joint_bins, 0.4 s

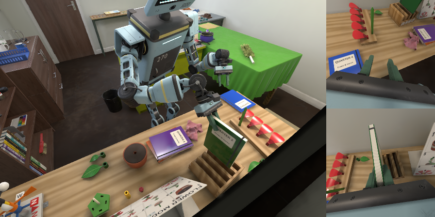R joints 89 41 -57 93 40 -80 -130, 677 -285 284, 67 -10 -73, -15 -99 0, 16. L joints 34 10 -4 126 37 -93 154, 486 157 184, 52 -51 -69, -73 -68 -6, 40. Torso joints 447. Base. Camera 819 -727 796, -53 49 -69, 71 71 -4

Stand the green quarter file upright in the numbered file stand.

131 123 128 115 129 133 121 1 138 128 126 121 127 110 139 92 128 128 128 128
